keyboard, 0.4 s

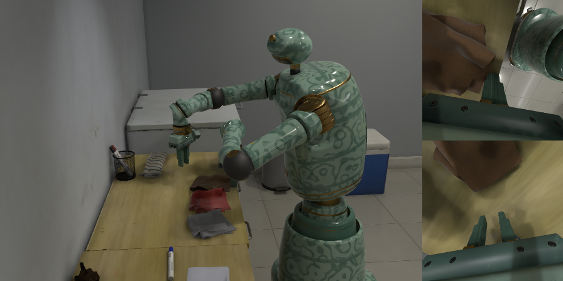R -125 658 1655, 0 100 1, -56 1 -83, 25. L 65 719 1576, 1 100 0, 100 -1 3, 0. Base. Camera 1482, -1 33 94, 100 3 0

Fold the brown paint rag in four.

R> d18 f16 s38 q12 x6 L> z5
